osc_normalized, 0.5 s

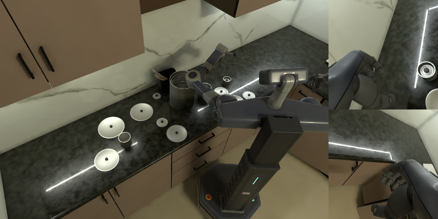R 398 -413 278, 0 0 -100, 100 0 0, 48, tips 15 15 124, 21 79 125, 4 79 125, -13 80 122, -27 81 109. L 671 155 251, 4 1 -100, -97 23 -4, 30, tips 15 -16 125, 15 -78 126, 7 -43 74, -10 -41 65, -21 -39 60. Base. Camera -715 473 1321, 64 6 -77, 7 -100 -2

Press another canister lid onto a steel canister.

[0.000, 0.002, 0.001, 0.000, 0.000, 0.000, -0.01, 0.000, 0.000, 0.000, 0.000, 0.000, 0.000, 0.000, 0.000, 0.000, 0.000, 0.000, 0.000, 0.000, 0.000, 0.000, -0.352, 0.585, 0.255, -0.010, 0.009, 0.020, 0.37, 0.000, 0.000, 0.000, 0.000, 0.000, 0.000, 0.000, 0.000, 0.000, 0.000, 0.000, 0.000, 0.000, 0.000, 0.000, 0.000, 0.000, 0.000]
